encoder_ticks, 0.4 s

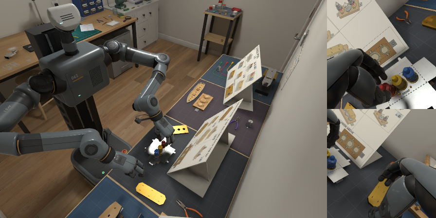R joints 54 82 -60 121 61 -43 48, 596 -190 912, 5 15 -99, 94 32 10, 60, tips 16 9 124, 27 85 125, 6 85 125, -13 40 66. L joints 68 48 -74 111 40 -77 84, 600 34 869, 0 -1 -100, -100 -2 0, 22, tips 17 -25 124, 25 -64 125, 6 -63 125, -14 -42 56. Torso joints 568. Base. Camera 917 -446 1658, -40 59 -70, 81 59 3
2660,2980,1361,3429,2743,1558,2593,60,16,9,124,27,85,125,6,85,125,-13,40,66,2817,2592,1204,3307,2509,1177,3005,22,17,-25,124,25,-64,125,6,-63,125,-14,-42,56,568,0,0,2048

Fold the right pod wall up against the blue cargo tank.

2668,2913,1356,3349,2944,1702,2310,60,16,9,124,27,85,125,6,85,125,-13,40,66,2785,2728,1276,3401,2566,1315,2880,62,17,-6,124,27,-85,125,6,-86,125,-13,-40,65,568,0,0,2048
